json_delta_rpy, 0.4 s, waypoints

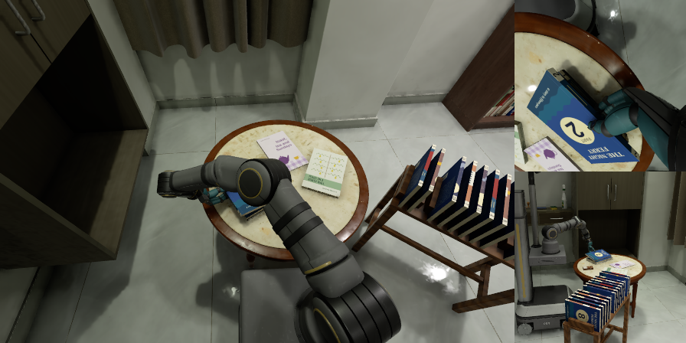R 461 237 528, 49 -83 -26, -13 22 -97, 5, tips 14 30 105, 21 48 105, 7 49 105. Base. Camera 14 156 1234, 60 -3 -80, -5 -100 0

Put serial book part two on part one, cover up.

{"arm": {"position": {"x": -0.7, "y": 2.0, "z": -23.9}, "rotation": {"roll": 10.2, "pitch": 5.8, "yaw": 0.5}, "grip": 0.00, "thumb": {"thumb_x": 3.2, "thumb_y": 23.0, "thumb_z": -10.1}, "index": {"index_x": -2.9, "index_y": -11.3, "index_z": -4.9}, "middle": {"middle_x": -1.6, "middle_y": -10.3, "middle_z": -4.8}}, "base": {"forward": -0.1, "left": 0.1, "turn_left": 0.0}}
